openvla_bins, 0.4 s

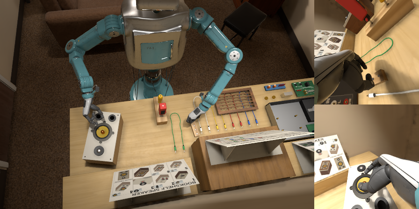R -332 87 1216, 59 68 44, -59 73 -33, 20, tips 15 22 124, 16 71 125, 6 43 74. L 247 112 1453, 8 57 82, 86 -46 24, 9, tips 17 -30 107, 18 -64 108, 6 -43 74. Base. Camera 2238, 4 -38 -92

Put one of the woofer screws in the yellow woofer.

128 128 128 128 128 128 53 128 128 128 128 128 128 128 128 128 129 129 130 127 131 129 24 128 128 128 128 128 128 128 128 128 128 128 128
